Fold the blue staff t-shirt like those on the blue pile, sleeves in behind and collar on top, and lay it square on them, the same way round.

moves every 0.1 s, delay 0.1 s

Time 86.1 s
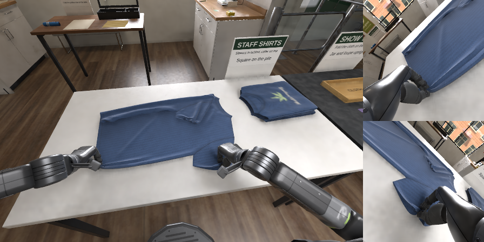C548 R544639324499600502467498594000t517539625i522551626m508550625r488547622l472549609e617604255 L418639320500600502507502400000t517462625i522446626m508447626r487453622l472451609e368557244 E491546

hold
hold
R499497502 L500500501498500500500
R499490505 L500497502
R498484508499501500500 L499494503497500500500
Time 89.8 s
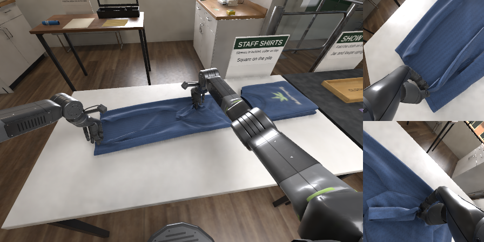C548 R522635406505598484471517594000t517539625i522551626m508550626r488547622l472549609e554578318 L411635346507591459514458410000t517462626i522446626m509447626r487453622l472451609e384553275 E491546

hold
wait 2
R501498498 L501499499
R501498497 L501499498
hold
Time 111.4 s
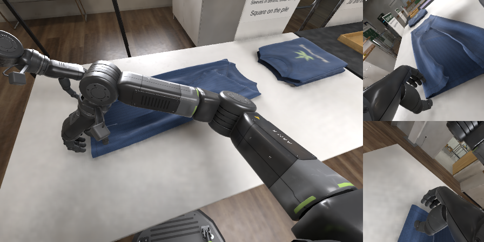C556 R440599299501600501405501468047t515516624i521578625m504578625r488578622l472580609e536572310 L417599351503600502413504452046t515483625i521422625m504422625r487422622l472420609e382548265 E491546

R502509499e503498501 L503509498
R501508499e502498502 L503508498
R500505499e501496502 L503505499
R501504499e501496502 L502504499
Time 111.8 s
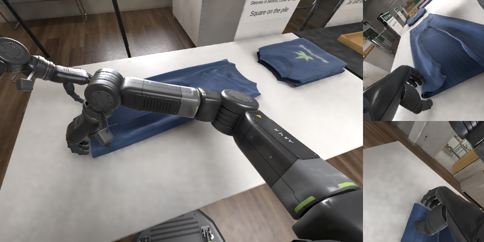C556 R441603299501600501405501468047t515515624i521578625m504578625r488578622l472580609e538571310 L418603350503600502413504452046t515483625i521422625m504422625r487422622l472420609e382550265 E491546

Re501498501
R502502500t500501500 L501502499
Lt500501499
R501502500t501501500 Li500499500
Rt501503500i500497500m500497500r500497500l500498500 Lt500495499i500502500m500503500r500503500l500503500
R502502500t501505500i500495500m500495500r500495500l500496500e502499501 L502501499t500495500i500504500m500505500r500505500l500505500
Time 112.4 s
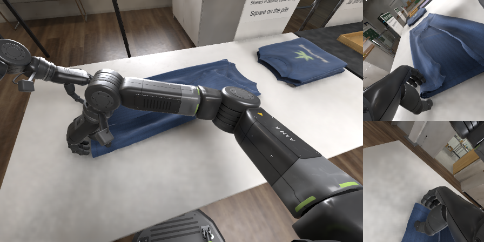C556 R440604300501600501405501468047t514515624i521578625m504578625r488578622l472580609e538569311 L418604351504600502413504452047t515484624i521423625m504422625r487422622l472420609e382551265 E491546

R503502500i500495500m500495500r500495500l500496500e504496502 L503501500i500504500r500505500l500505500
R504502500i500495500m500495500r500495500l500496500e505495502 L503501500t500497500i500504500m500505500r500505500l500505500
R504502500t500504500i500495500m500495500r500495500l500496500e504496502 L502502500t500497500i500504500m500505500r500505500l500505500
R503502500t500504500i500495500m500495500r500495500l500495500e504498501 L502502500t500497500i500504500m500505500r500505500l500505500
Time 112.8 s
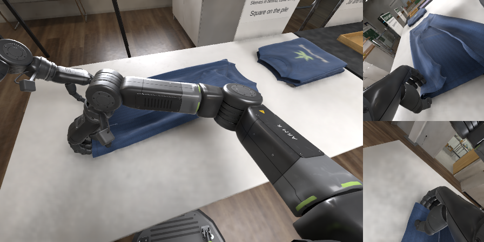C556 R441604300501600501405502468038t515518624i521572625m504572625r488572622l472576609e539567312 L419604351504600502413505452037t515479624i521427625m504427625r487427622l472425609e382551265 E491546

R503502500t500504500i500495500m500495500r500495500l500495500 L503501500t500497500m500505500r500505500l500505500
R504502500t500504500i500495500m500494500r500495500l500495500 Lt500497500i500503500m500505500r500505500l500505500
R504502500t500504500i500495500m500494500r500495500l500495500 L502502500t500497500i500503500m500505500r500505500l500505500
R504502500t500504500i500494500m500494500r500495500l500495500 L503502500t500496500i500503500m500505500r500505500l500505500
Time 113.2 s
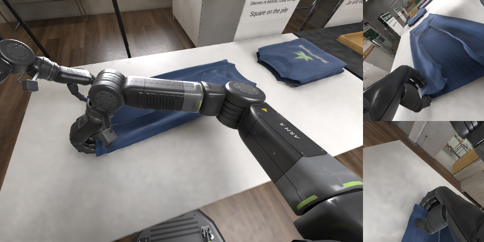C556 R442604300501600501405501468029t515522624i521566626m504566626r488566622l472570609e540566313 L420604352504600502413505452029t515476624i521431625m504432625r487434622l472432609e383551266 E491546

R504502500t500504501i500494500m500494500r500495500l500494500 L503502500t500496500i500503501m500505500r500505500l500505500
R504502501t500505501i500494500m500494500r500495500l500494500 L502502500t500496500i500503501m500505500r500505500l501506500
R504502501t500505500i500494500m500494500r500494500l501494500 L502502500t500496500i500503500m500505500r500505500l501506500
R504502500t500507499i500493499m500494499r500494500l501494500 L502502500t500496500i500505500m500505500r500505500l500506500
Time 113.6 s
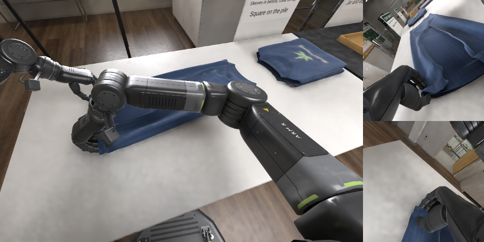C556 R443604301501600501405501468018t515526625i521559626m504558626r488560622l472562609e541566313 L421604353504600502413505452020t515472624i521436625m504437625r487440622l472439609e383551267 E491546

R504503500t500508499i500492499m500493499r500494500l500494500 L502502500t500495500m500506500r500506500l500505500
Ri500493499m500493499r500494500l500494500 L502502499t499495500i500504500m500506500r500506500l500505500
Rt501501500i500494500m500494500r500494500l500494500 Lt499495500i500505500m500506500r500506500l500506500
Ri500494499m500494500r500494499l500494500 Lt500495500i501505500m500506499r500506500l500505500
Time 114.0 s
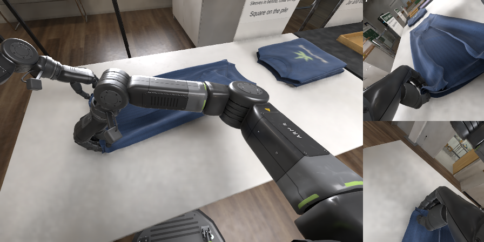C556 R444604301501600501405501468007t514530625i521553626m504552626r488553622l472555610e542566313 L421604353504600502413505452010t515467624i521441625m504443626r487447622l472446609e384551268 E491546

Rt501507499i499496499m500498499 Lt500494500i501505500m501506499
Rt501513497i499495498m500497497 Lt500493500i500506500m501506500
Rt502516496i499494497m500497497 Lt500492499i500502499m500505500
Lt500492499i500503499m500503499
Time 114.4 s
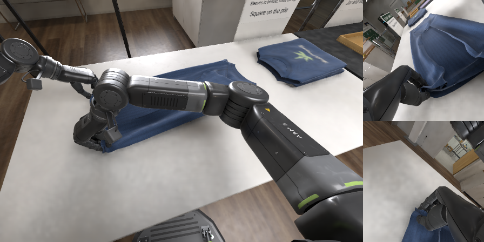C556 R444604301501600501405501468005t514530625i521550626m504550626r487547622l472549610e542566313 L422604353504600502413505452003t515464626i521444626m504449626r487453622l472451609e384551268 E491546

Lt500489497i499507498m500503498
Ri499493498 Lt501485496i499509498m501504498
Lt501484495i499510497
hold
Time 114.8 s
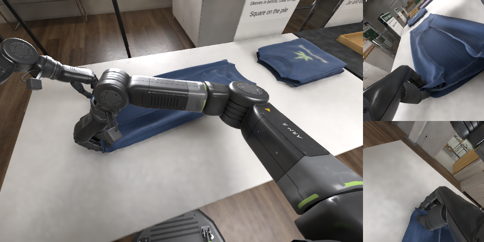C556 R444604301501600501405501468004t514531625i521551626m504550626r487547622l472549610e542566313 L421604353504600502413505452001t515463626i521445627m504449626r487453622l472451609e384551268 E491546

Lm500505498
Li499509497
Rt503523493i499489496m501494497 Lt502476490i499514494m500508496
Rt505535485i499482492m501490495 Lt504463482i498521491m501511494
Rt506543478i498477488m501487493 Lt506455474i498525487m502514492
Rt506543478
Rm501487493
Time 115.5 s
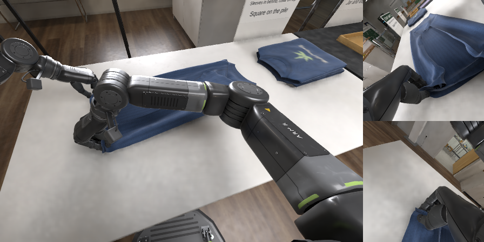C556 R444604301501600501405501468002t514532624i520549625m504550626r487548622l472549610e542566313 L421604353504600502413504452000t515462626i522447626m503450626r487453622l472451609e384551268 E491546

Rt506543478 Li498525487
Ri497477488m499486493 L500503499
Rt506543477i497476487m500485492 Lm503511494
R503500500r500499500 L502500500
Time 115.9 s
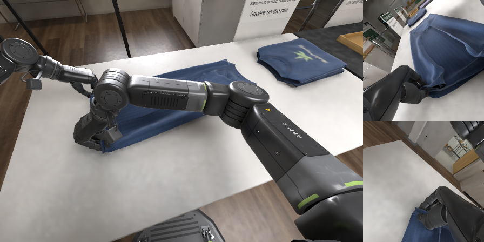C556 R444604301501600501405501468001t515533624i521550625m504550626r487548622l472549610e542566313 L421604353504600502413504452000t515460625i521446626m502452625r487453622l472451609e384551268 E491546

R506494502500500499500 L505495501500500500500
R511486504 L510486503501500499500m501512493
R515476506500500499500 L516476506502500497500e503491505
R518471507t506543477 L518470507503500496500e504489506
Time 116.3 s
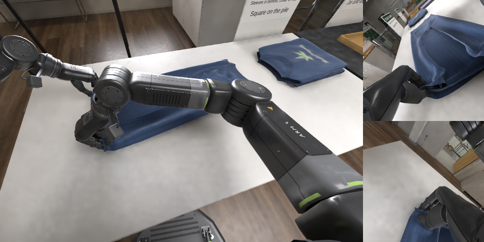C556 R447601302502600501405502468001t515534624i521550625m505550627r487548622l472549610e545565314 L424601353505600502413505452000t516460625i521446626m505451626r487453622l472451609e385550268 E491546

R518470507500501500500 L518469506503499496500t505457475
R518470507 L516469506503499495500
R518470506500501501500 L516470507503499495500
R517470507500501501500 L517471507503499495500
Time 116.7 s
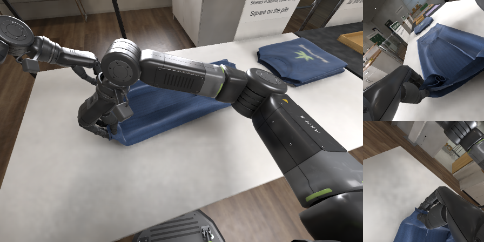C556 R454588305502600501405502469001t515534624i521550625m505550627r487548622l472549610e550558316 L431588357511599507414513451000t516460625i521446626m504451626r487453622l472451609e385546269 E491546

R518471507499501501500 L518471506503499495500i497526487
R518471508499501501500e514485502 L517470507502499495500e506490506
R518471508499502502500 L518471507502499496500
R520471508499502502500 L519472507502498497500
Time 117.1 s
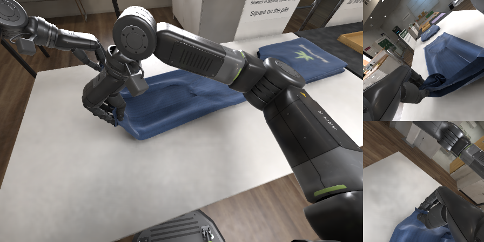C556 R461576309500600500405500470001t515534624i521550626m505550627r487548622l472549610e556553317 L438576360518598511416521451000t516459625i522446626m504451626r487453622l472451609e388542272 E491546

R521472508499502503500 L520472508501498498500
R520474508499502504500 L519474508501498499500
R519477508499503504500 L518476507
R517480506499502503500 L516479506501499499500
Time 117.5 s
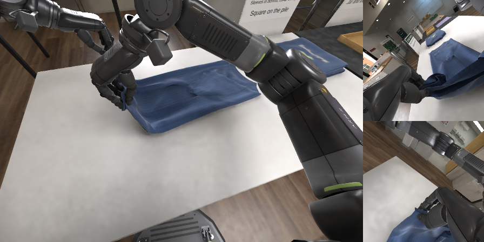C556 R469564313495600499404495474001t515534624i521550626m505550627r487548622l472549610e564549317 L446564364521597513418525449000t516459625i522446626m504451626r487453622l472451609e392537276 E491546

R513484504499501502500 L513484505
R508490503500501501500 L508490503500499500500
hold
R502499499500500500500
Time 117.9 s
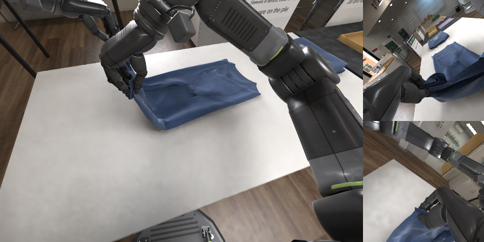C556 R474557315492600498403491476001t514534624i521550626m505550627r487548622l472549610e569547317 L451557367522597514419526448000t516459625i522446626m504451626r487453622l472451609e395534279 E491546

hold
R501499499
hold
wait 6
L501498499 B501497500
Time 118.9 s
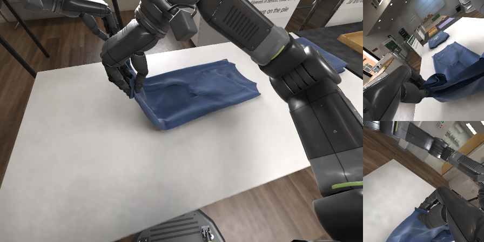C556 R475557315492600498403492476001t514534624i521550626m505550627r487548622l472549610e569547317 L451557367522597514419526448000t516459625i522446626m504451626r487453622l472451609e395534279 E491546

B503488500
B507477500
B510466500
B513456500
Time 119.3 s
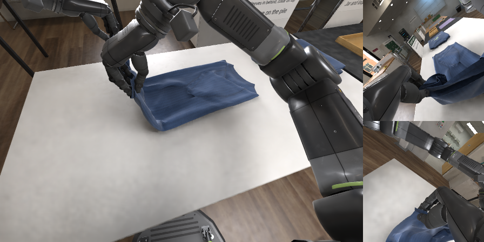C556 R475557316492600498403492476001t514534624i521550626m505550627r487548622l472549610e571547318 L452557367522596514419526448000t516459625i522446626m504451626r487453622l472451609e397534280 E491546

B515448500
B517443500
B518439499
B518439500
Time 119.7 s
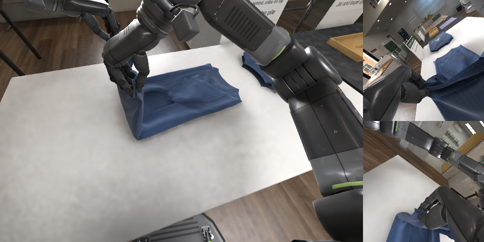C556 R475557316492600498403492476001t514534624i521550626m505550627r487548622l472549610e570547317 L452557367522597514419526448000t516459625i522446626m504451626r487453622l472451609e396534279 E491546

B518441500
B517444500
L499499498 B515449499
B513457500
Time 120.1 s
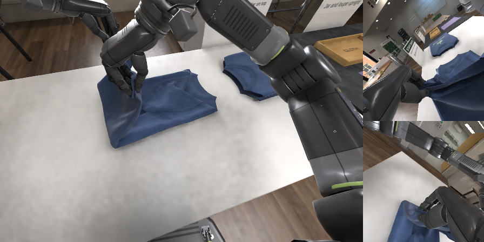C556 R474557315492600498403491476001t514534624i521550626m505550627r487548622l472549610e568547316 L451557367522597514419526448000t516459625i522446626m504451626r487453622l472451609e395534278 E491546

B510466500
B507476500
B503488500
hold
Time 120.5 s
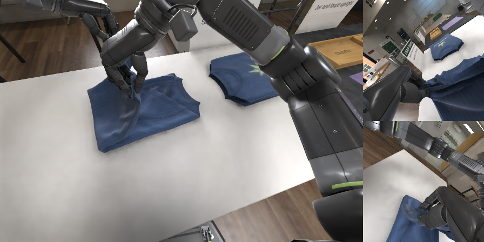C556 R474557315491600498403491476001t514534624i521550626m505550627r487548622l472549610e568547316 L451557367521597514419525448000t516459625i522446626m504451626r487453622l472451609e394534278 E491546

hold
hold
hold
hold
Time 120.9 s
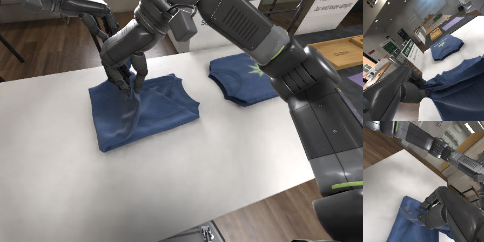C556 R475557315492600498403492476001t514534624i521550626m505550627r487548622l472549610e569547317 L451557367522597514419526448000t516459625i522446626m504451626r487453622l472451609e396534279 E491546

hold
hold
hold
hold
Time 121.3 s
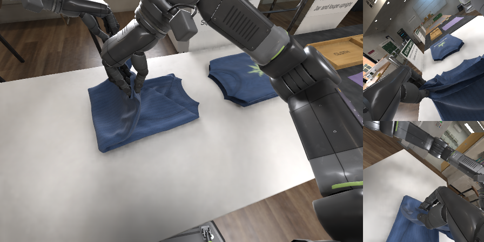C556 R475557315492600498403492476001t514534624i521550626m505550627r487548622l472549610e569547317 L451557367522597514419526448000t516459625i522446626m504451626r487453622l472451609e395534279 E491546

hold
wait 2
R506503501 L506503501500500501500
R511507504500500501500 L511507503501499502500
R516512507500500502500 L517512506501498504500
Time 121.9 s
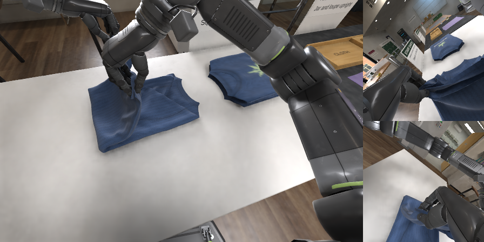C556 R475558316492600498403492476001t514534624i521550626m505550627r487548622l472549610e570548317 L452558367521597514419526448000t516459625i522446626m504451626r487453622l472451609e396534279 E491546

R520515509499499503500 L521514508501498505500
R522517510499499503500 L523516508502498505500
R521518509 L522517508502498505500
R520518508500500502500 L520518508502498505500
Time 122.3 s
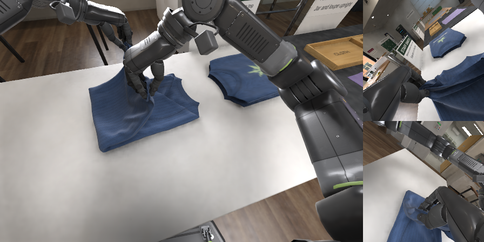C556 R483565320488599497404488475001t514534624i521550626m505550627r487548622l472549610e578555315 L460565371515598516419521446000t516459625i522446626m504451626r487453622l472451609e400535283 E491546

R519519508499500503500 L519518507502498505500e515499510
R518519508 L519519507502498505500
R518520508500499502500 L519519507502498505500
R517520508500499503500 L517520507500498504500
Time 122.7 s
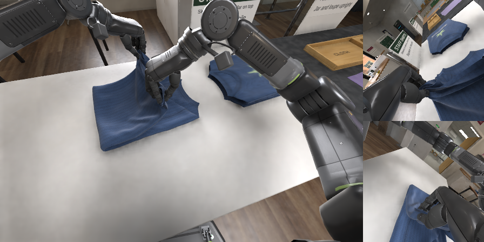C556 R491574324485599496404485476001t514534624i521550626m505550627r487548622l472549610e586562311 L468573375506598519419516444000t516459625i522446626m504451626r487453622l472451609e406535287 E491546

R517521508499500504500 L517520507499498504500
R517522508499500504500 L517521506498499504500
R516522507499499504500 L516522506498500504500
R514522506499499505500 L515522506498500504500
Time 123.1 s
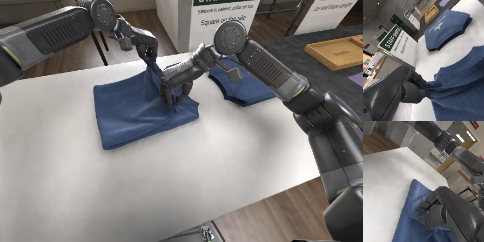C556 R498583328480598495405479475001t514534624i521550626m505551627r487548622l472549610e593569306 L475583379500599517419510442000t516459625i522446626m504451625r487453622l472451609e414538292 E491546

R514523506499500504500e513513489 L514522506498499504500e524507510
R513522506499500504500e511510490 L513521505498499503500e523506509
R512519505499499503500 L511518504498499503500
R508515503499499503500 L508514502
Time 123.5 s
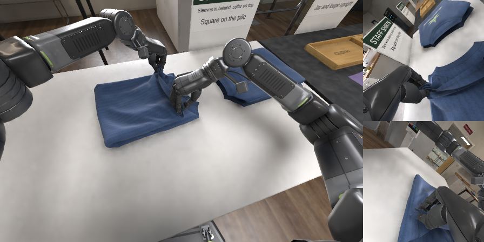C556 R504593331473596493407472475001t514534624i521550626m505551627r487548622l472549610e598574301 L481593381494599513420503441000t516459625i522446626m504451625r487453622l472451609e424540295 E491546

R505511502 L505510501499500502500
R502505500 L501505500
hold
hold
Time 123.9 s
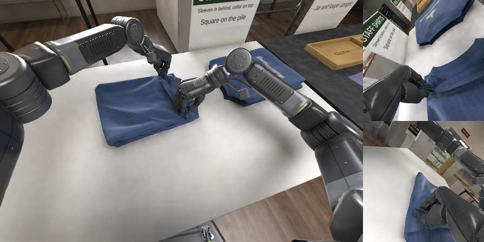C556 R506598332471595491408469474001t514534624i521550626m505551627r487548622l472549610e600577298 L484598382491599511420500440000t516459625i522446626m504451625r487453622l472451609e429543297 E491546

hold
hold
hold
R498499499
L498499499
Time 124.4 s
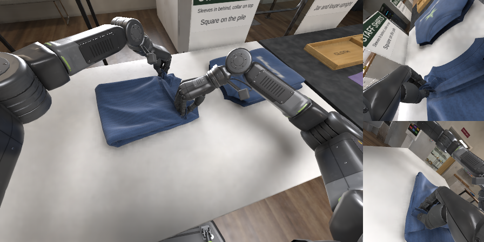C556 R506598332471595491408470474001t514534624i521550626m505551627r487548622l472549610e600577298 L483598382491599511420500440000t516459625i522446626m504451625r487453622l472451609e429543297 E491546

hold
hold
L500498499
Rt506542478
Rt504531487i498486493m500493495r500506500l499506501 Lt503471485i497516493m501503496r500494501l499495501
